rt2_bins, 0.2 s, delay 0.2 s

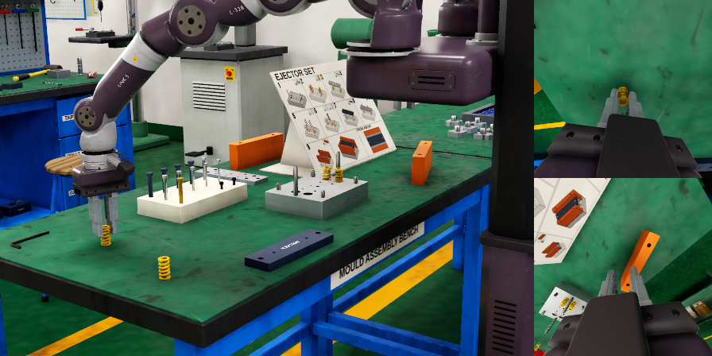R 329 -452 179, 1 0 -100, -63 -78 -1, 26. L 551 378 34, -1 0 -100, -35 -94 0, 18. Base. Camera -541 1332 487, 57 -78 -25, -81 -59 -2

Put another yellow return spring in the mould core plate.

0 128 128 128 128 128 128 185 125 108 158 128 128 126 255 128 128 128
